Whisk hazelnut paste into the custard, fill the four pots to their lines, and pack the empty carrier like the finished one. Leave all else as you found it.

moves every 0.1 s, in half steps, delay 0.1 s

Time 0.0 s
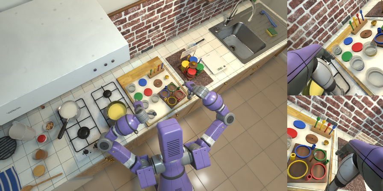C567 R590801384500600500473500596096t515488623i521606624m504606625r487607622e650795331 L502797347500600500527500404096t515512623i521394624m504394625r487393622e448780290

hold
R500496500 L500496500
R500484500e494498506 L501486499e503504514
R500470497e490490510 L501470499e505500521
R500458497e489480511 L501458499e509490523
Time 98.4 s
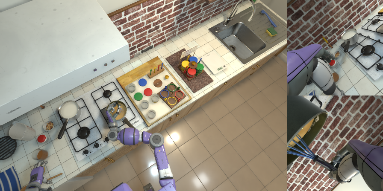C567 R460797358553495584416502554010t516533624i524557626m506559625r490543556e528792290 L367777246497600507537507408096t515512623i521394624m503394626r488393622e381773159

R455500515
R480500506
hold
hold
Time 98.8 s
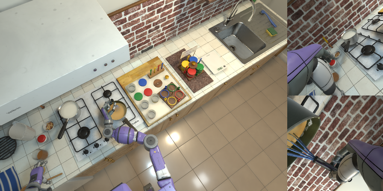C567 R452797361553495584416502553010t515533624i524557626m506559625r490543556e518791288 L367777246497600507537507408096t515512623i521394624m503394626r488393622e381773159

R499500499
Ri497486494m499490495
R486500480
R467500457
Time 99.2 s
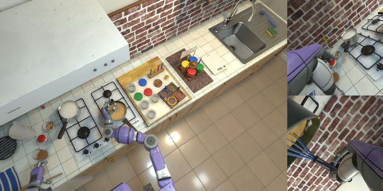C567 R452797361553495585415502553010t516533624i524557626m506559625r490543556e519791288 L367777246497600507537507408096t515512623i521394624m503394626r488393622e381773159

R478500437e489498497
R515500433
R552500458
R571500496
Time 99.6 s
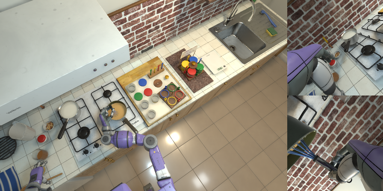C567 R451797348552495585415502553010t516532624i525557626m506558625r490543556e518792288 L366778246497600507537507408096t515512623i521394624m503394626r488393622e381773159

R559500537
R528500563
R484500562
R447500543
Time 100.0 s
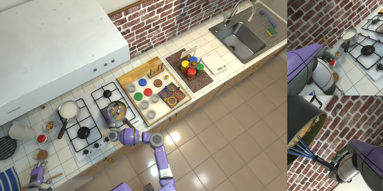C567 R460797357553495585415502553010t516532624i525557626m506558625r490543556e528792290 L367777247497600507537507408096t515512623i521394624m503394626r488393622e381773159

R432500504e432492484
R441500463e447494485
R474500438e486500495
R515500433
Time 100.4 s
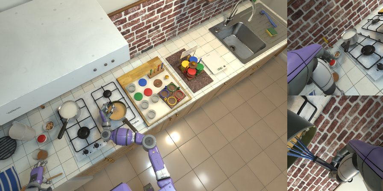C567 R448797355553495585415502553010t516532624i525557626m506558625r490543556e516791287 L367777247497600507537507408096t515512623i521394624m503394626r488393622e381773159

R552500461
R571500496
R557500536
R526500562t502522492m500492496
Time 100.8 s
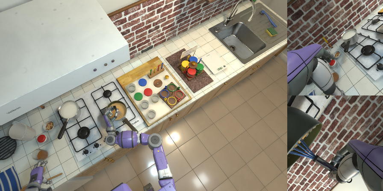C567 R459797350553496585415502553010t516532624i525557626m506558625r490543556e525792290 L367777246497600507537507408096t515512623i521394624m503394626r488393622e381772159

R484498562
R447500543e439490488
R432500504
R441500463
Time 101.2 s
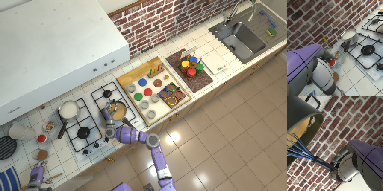C567 R454797360553495584416502554010t515533624i525557626m507559625r490543556e522791289 L367778247497600507537507408096t515512623i521394624m503394626r488393622e381772159

R475498440
R515500433
R550500460
R569500495e570496517
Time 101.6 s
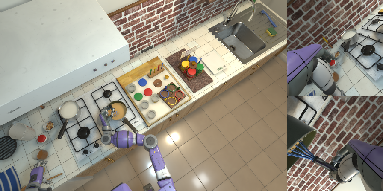C567 R451797349553496585415502553010t515533624i525557626m507559625r490543556e518792288 L367777246497600507537507408096t515512623i521394624m503394626r488393622e381772159

R558500535
R528500563
R485502564
R447500543t504522492m499490496
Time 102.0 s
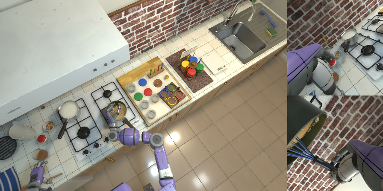C567 R460797357553495584415502553010t515533624i525557626m507559625r490543556e528792290 L367777247497600507537507408096t515512623i521394624m503394626r488393622e381772159

R432500504
R439498463
R475498440e487498496
R515500433e526500508
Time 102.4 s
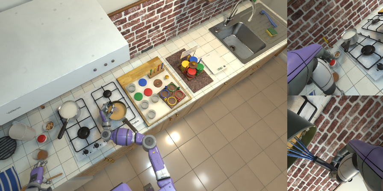C567 R448797355553495585415502553010t516532624i525557626m507559625r490543556e516792287 L367778246497600507537507408096t515512623i521394624m503394626r488393622e381772159

R550500460e555502515
R569500495e568502516
R556500535e552496512
R528502563
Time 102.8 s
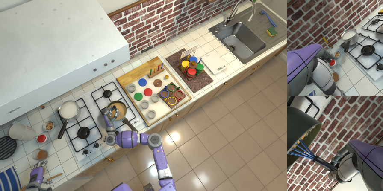C567 R458797349553496585415501553010t516532624i525557626m507558625r490543556e525792290 L367777246497600507537507408096t515512623i521394624m503394626r488393622e381772159

R485500564
R447498543
R432500504
R440498464
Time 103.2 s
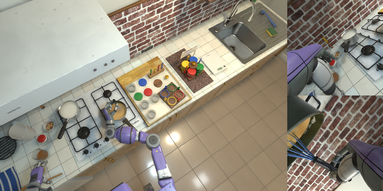C567 R454797360553496584416502554010t515532624i525557626m507559625r490543556e522791289 L367777247497600507537507408096t515512623i521394624m503394626r488393622e381773159

R474500438
R515500433e526500508
R550500457
R568498496
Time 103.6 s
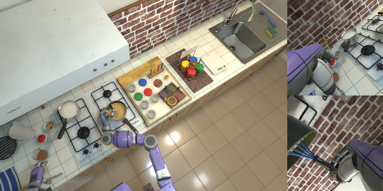C567 R451797349553495585415502553010t516532624i525557626m507559625r490543556e518792288 L367778246497600507537507408096t515512623i521394624m503394626r488393622e381773159

R549500530
R508500549
R478500534
R470498505
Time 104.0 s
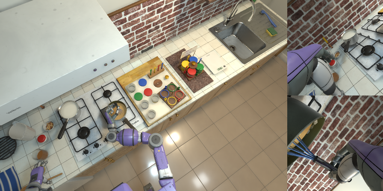C567 R458797355553495585415502553010t516532624i525557626m507559625r490543556e526792290 L367777247497600507537507408096t515512623i521394624m503394626r488393622e381773159

R479484490
R491462494
R499444499
R500438500e501464504
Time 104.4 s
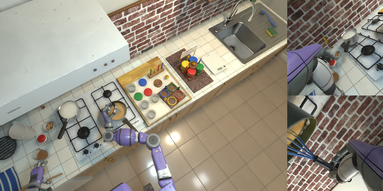C567 R454792354553495585415501553010t516532624i525557626m507559625r490543556e522790289 L367777246497600507537507408096t515512623i521394624m503394626r488393622e381773159

R500440500
R500446500
R500466500t505522492i497487495
R500482500
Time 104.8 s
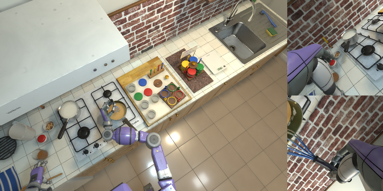C567 R454780354553496585415501553010t516532624i525557626m507559625r490543556e522784290 L367777246497600507537507408096t515512623i521394624m503394626r488393622e381773159

hold
hold
hold
hold
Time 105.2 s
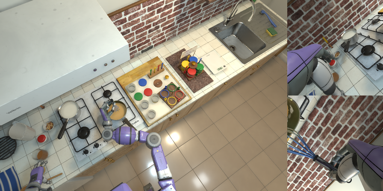C567 R454779354553496585415502553010t517532624i525557626m507558625r490543556e522783290 L367777247497600507537507408096t515512623i521394624m503394626r488393622e381773159

hold
hold
hold
hold
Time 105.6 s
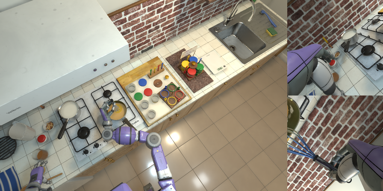C567 R454779354553495585415502553010t517532624i525557626m507558625r490543556e522783290 L367777246497600507537507408096t515512623i521394624m503394626r488393622e381773159

hold
hold
hold
Rt502522492
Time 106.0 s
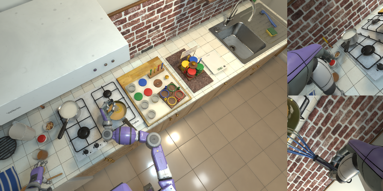C567 R454779354553495585415502553010t517532624i525557626m507558625r490543556e522783290 L367777246497600507537507408096t515512623i521394624m503394626r488393622e381773159

hold
hold
hold
hold
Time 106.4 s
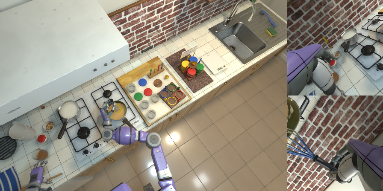C567 R454779354553495585415502553010t516532624i525557626m507558625r490543556e522783290 L367777246497600507537507408096t515512623i521394624m503394626r488393622e381773159

hold
hold
hold
hold
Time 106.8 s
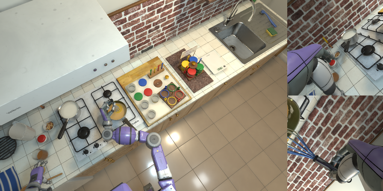C567 R454779354553495585415502553010t516532624i525557626m507558625r490543556e522783290 L367777247497600507537507408096t515512623i521394624m503394626r488393622e381773159

hold
hold
hold
hold
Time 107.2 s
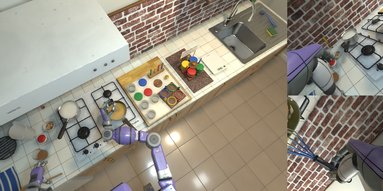C567 R454779354553495585415502553010t516532624i525557626m507558625r490543556e522783290 L367777247497600507537507408096t515512623i521394624m503394626r488393622e381773159

hold
hold
hold
hold
